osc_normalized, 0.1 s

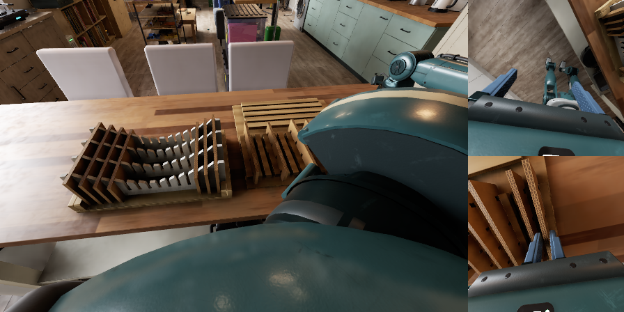R 97 -660 73, 0 0 -100, -63 -78 0, 17. L 318 243 294, 0 0 -100, 0 -100 0, 110. Base. Head -46 49. Camera 84 -56 466, 46 -47 -75, -72 -70 0

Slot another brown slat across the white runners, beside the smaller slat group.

[0.002, 0.000, 0.000, 0.000, 0.000, 0.000, 1.00, 0.000, 0.000, 0.000, 0.000, 0.000, 0.000, -1.00, 0.000, 0.000, 0.000, 0.000, 0.000]
